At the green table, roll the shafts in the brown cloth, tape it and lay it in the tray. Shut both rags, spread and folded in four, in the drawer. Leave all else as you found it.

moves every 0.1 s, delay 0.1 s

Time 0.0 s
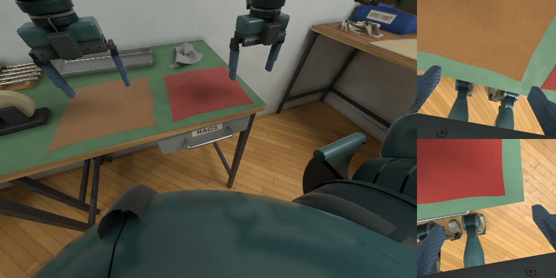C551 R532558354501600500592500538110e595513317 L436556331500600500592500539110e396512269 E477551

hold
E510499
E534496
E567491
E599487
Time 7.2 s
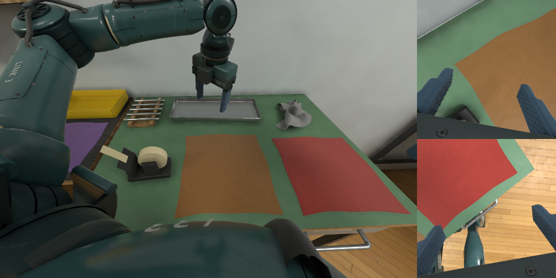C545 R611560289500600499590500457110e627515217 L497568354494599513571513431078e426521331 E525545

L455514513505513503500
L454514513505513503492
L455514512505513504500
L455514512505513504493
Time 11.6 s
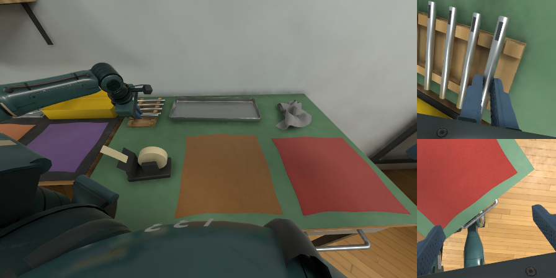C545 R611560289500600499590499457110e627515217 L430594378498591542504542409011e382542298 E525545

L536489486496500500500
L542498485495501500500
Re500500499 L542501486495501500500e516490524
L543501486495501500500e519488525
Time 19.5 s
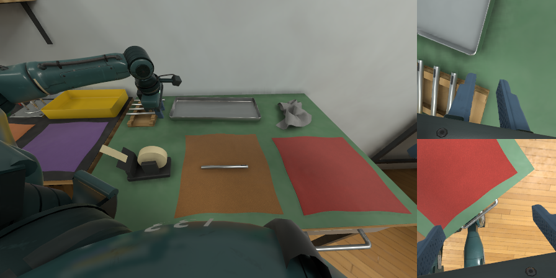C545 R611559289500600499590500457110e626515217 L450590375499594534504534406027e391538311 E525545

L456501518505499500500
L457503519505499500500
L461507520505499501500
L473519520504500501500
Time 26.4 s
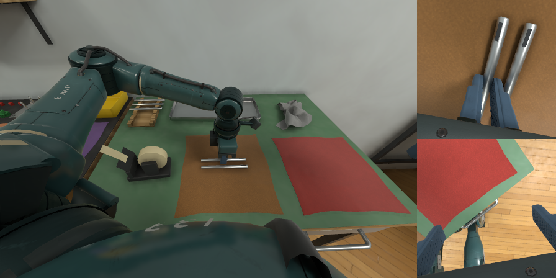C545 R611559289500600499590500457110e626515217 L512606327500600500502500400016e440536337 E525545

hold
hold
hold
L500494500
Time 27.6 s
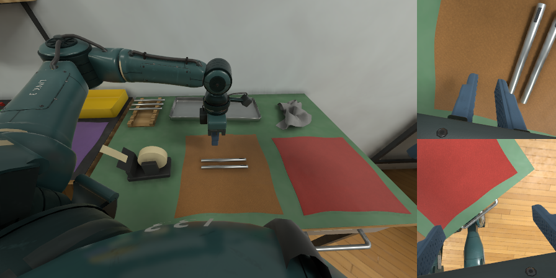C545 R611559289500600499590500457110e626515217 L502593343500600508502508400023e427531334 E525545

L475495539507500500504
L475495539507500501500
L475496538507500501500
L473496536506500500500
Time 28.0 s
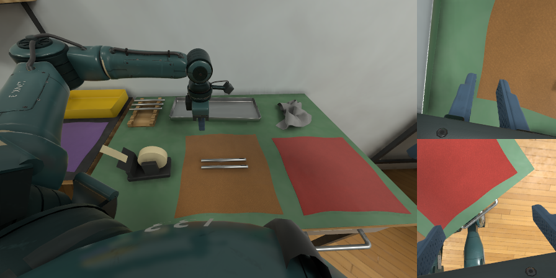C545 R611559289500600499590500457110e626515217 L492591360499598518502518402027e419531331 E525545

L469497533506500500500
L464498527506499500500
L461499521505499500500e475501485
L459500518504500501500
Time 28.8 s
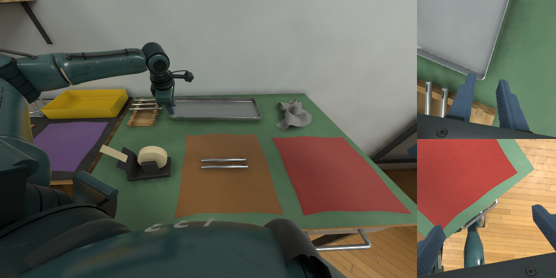C545 R611559289500600499590500457110e626515217 L460590381499595532503532405027e399535318 E525545

L458500517504499500500
L459500516504500500500
L459501517505500501500
L460504518505499501500
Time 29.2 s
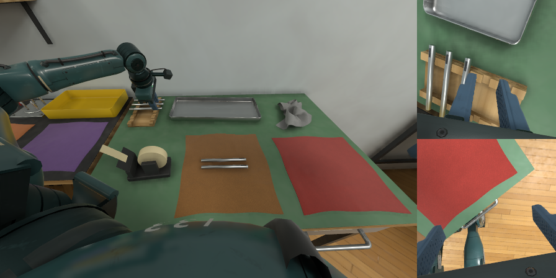C545 R611559289500600499590500457110e626515217 L441590388499593537503537407027e391538311 E525545

L463509519504499500500
L475520519
L488529518e507501508
L497526513e508499509
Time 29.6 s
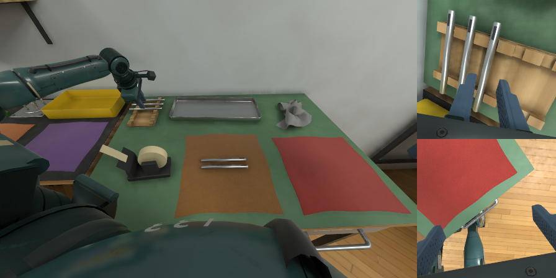C545 R611559289500600499590500457110e627515217 L428596396498591541504542409027e391540311 E525545

L500517508
L501508504
hold
hold
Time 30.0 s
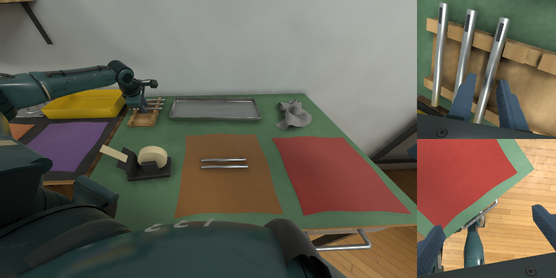C545 R611559289500600499590500457110e626515217 L428603400498591542504542409027e392540313 E525545

hold
L499499500500500500473
hold
L500500500
hold
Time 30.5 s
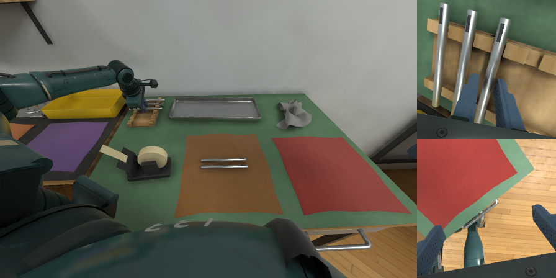C545 R611559289500600499590500457110e626515217 L428603400498591542504542409013e392540312 E525545

hold
hold
hold
hold
L500494499
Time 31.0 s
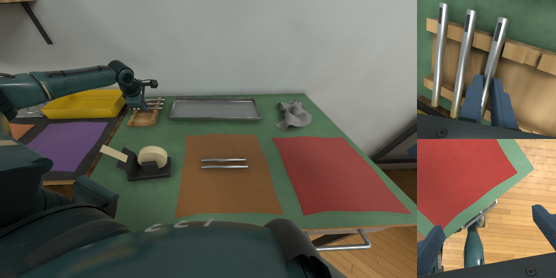C545 R611559289500600499590500457110e626515217 L428603400498591542504542409011e392540312 E525545

L501486497
L503474494
L509468490
L521476485498500500500
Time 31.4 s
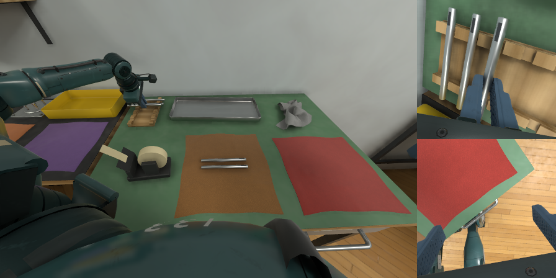C545 R611559289500600499590499457110e626515217 L430593397498591542504542409011e391539311 E525545

L532490480496500500500
L539498478495500500500
L540501478495501500500
L540501478496501500500e512493512
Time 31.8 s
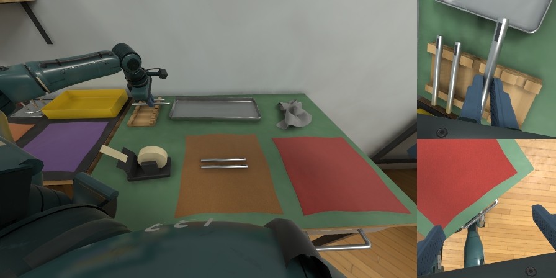C545 R611559289500600499590499457110e626515217 L445591388498593536504536407011e394537314 E525545

L540502478496500500500e515492514
L540501478495500499500
L540502477495501499500
L540501478496501500500
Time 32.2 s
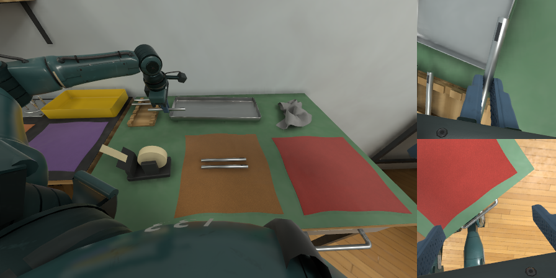C545 R611559289500600499590499457110e626515217 L462591378499595530503530405011e401534320 E525545

L541501478496501500500
L540501478495501500500
L539502477495500499500e524493515
L538502475495500499500e525493514
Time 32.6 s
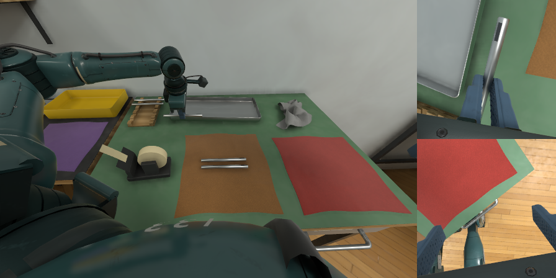C545 R611559289500600499590499457110e626515217 L479592368499597523503523403011e411533327 E525545

L537502472495501500500e525495513
L534503469494501500500e525498512
L532504467493500499500e523498510
L531505467493500499500
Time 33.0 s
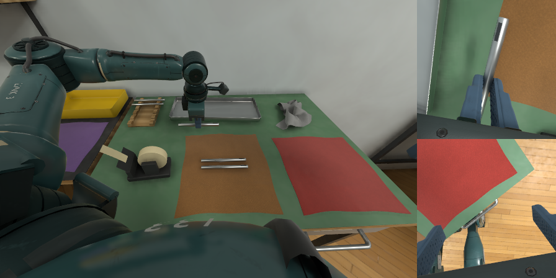C545 R611559289500600499590499457110e626515217 L494594355500599515502515401011e422531332 E525545

L531505466493500500500
L532504466493500500500
L530506467493500500500
L524514472494500499500
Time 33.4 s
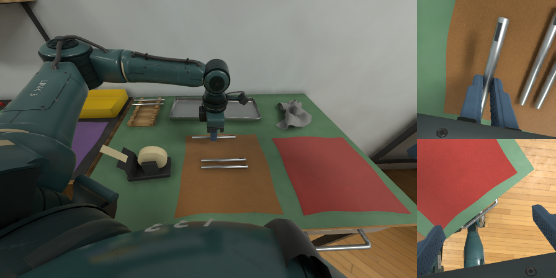C545 R611559289500600499590499457110e626515217 L508596340499600504502504400011e434532336 E525545

L517522480496500499500e517506504
L509522488e511508503
L503515496499500500500e504506501
L500508499
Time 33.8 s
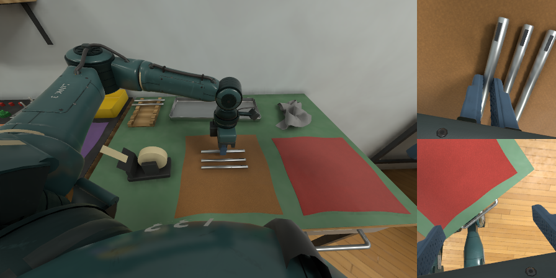C545 R611559289500600499590500457110e626515217 L512605334500600500502500400011e439535337 E525545

hold
L500499500
hold
hold
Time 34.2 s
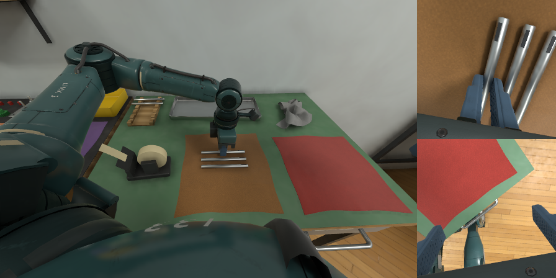C545 R611558289500600499590500457110e626515217 L512604334500600500502500400011e439535337 E525545

hold
L500499499
L500500498
L500500497
L499500497
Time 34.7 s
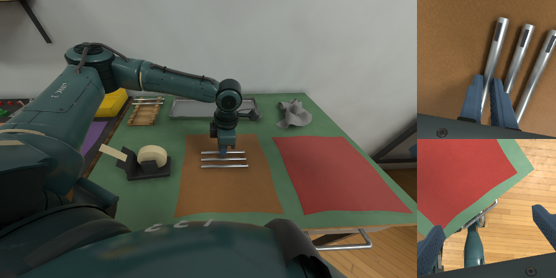C545 R611558289500600499590500457110e626515217 L512604334500600500502500400011e439535337 E525545

L499500496
L500500496
L501500496
L500500496
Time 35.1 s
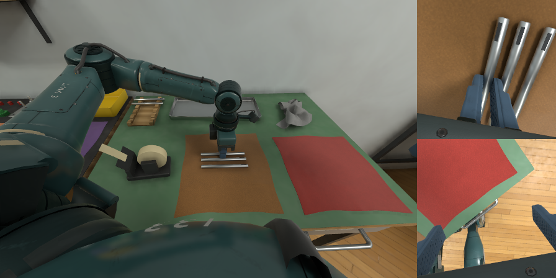C545 R611558289500600499590500457110e626515217 L512604332500600500502500400011e439535337 E525545

L500500496
L500500496
L500500496
L500500497
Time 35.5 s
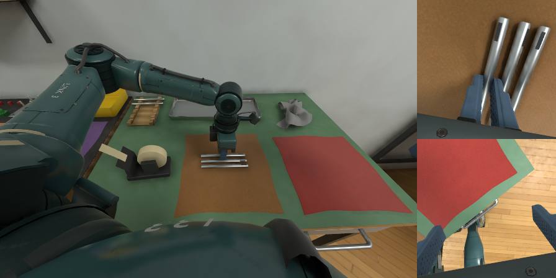C545 R611558289500600499590500457110e626515217 L512605331500600500502500400011e439535337 E525545

L500501498
L500503499
L500500500
hold
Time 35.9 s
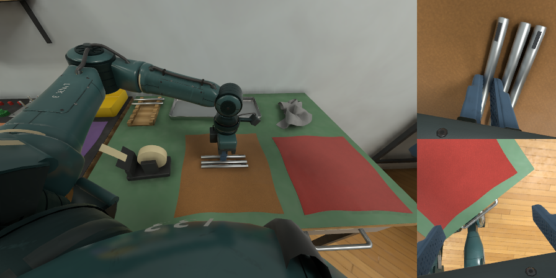C545 R611558289500600499590500457110e626515217 L512605330500600500502500400011e439535337 E525545

L500500500
hold
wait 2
L500500500500500500510
L500500500500500500506
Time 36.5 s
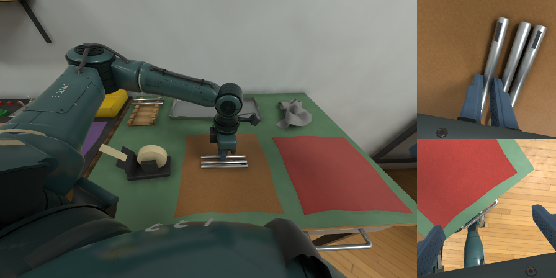C545 R611558289500600499590500457110e626515217 L512605330500600500502500400011e439535337 E525545

hold
hold
hold
hold
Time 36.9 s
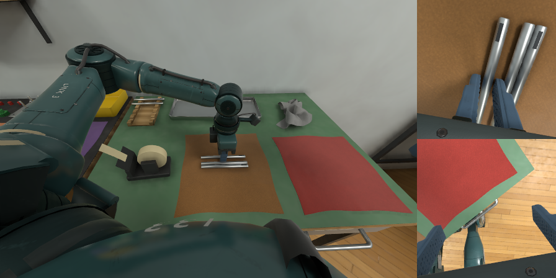C545 R611558289500600499590500457110e626515217 L512605330500600500502500400017e439535337 E525545

hold
L500493499
L500486500
L497476505
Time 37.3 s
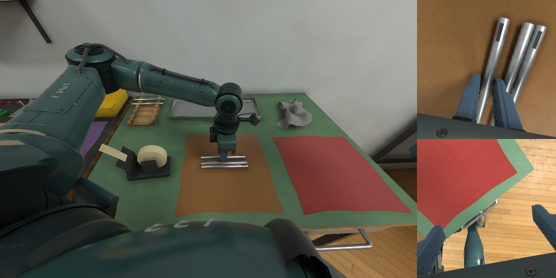C545 R611558289500600499590500457110e626515217 L512603330500600500502500400017e439534337 E525545

L492470512502500500503
L485476523504500500500
L478488534505500500504
L475495540506500500500
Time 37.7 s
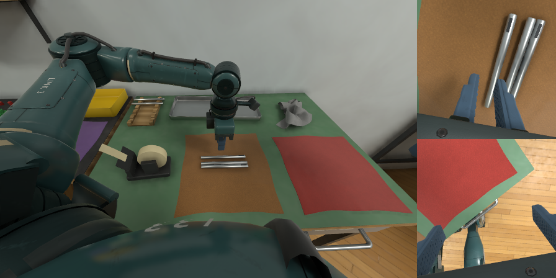C545 R611558289500600499590500457110e626515217 L508593337500600504502504400023e431530335 E525545

L475496541507500500500e479497493
L475496540507500501500
L475495540507500501504
L475495540506500500500
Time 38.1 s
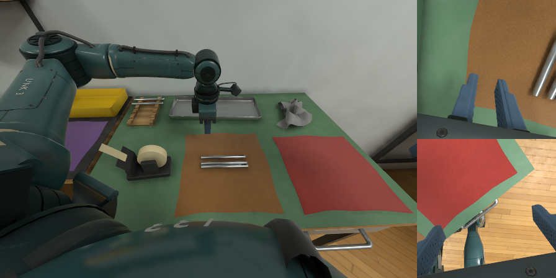C545 R611558289500600499590500457110e626515217 L497591355500599514502514401026e423530332 E525545

L474495540506500500500
L472496537507500500500
L469497534507500501500e483501492
L465499529506499501500e479501489
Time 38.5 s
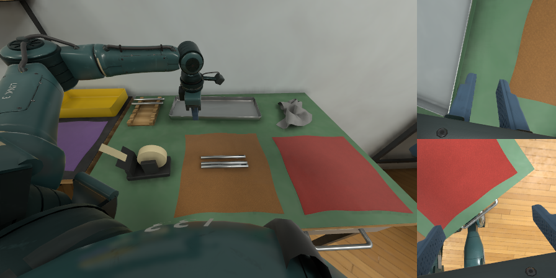C545 R611558289500600499590500457110e626515217 L485589372500597523502523403027e415531329 E525545

L461500524505499500500e475503486
L459500521505500500500
L458500521505500500500
L459501520505499500500
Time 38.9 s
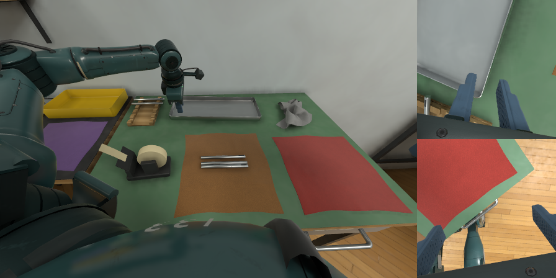C545 R611558289500600499590500457110e626515217 L468589382500595530502530405027e405533323 E525545

L458501520505499500500
L458500520505499501500
L458500521505499501500
L459500521505499500500
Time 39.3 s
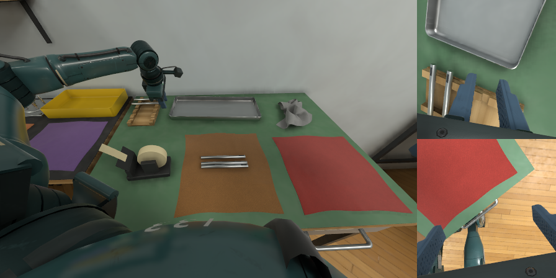C545 R611558289500600499590500457110e626515217 L450589391499593537503537407027e397536317 E525545

L459501521505499500500
L460504521505500500500e491501490
L464508522505500500500
L476519522
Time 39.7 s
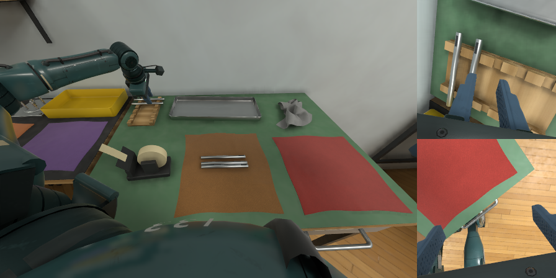C545 R611558289500600499590500457110e626515217 L432590401499590544504544410027e393537313 E525545

L488529520
L497526515
L499517509
L500508504
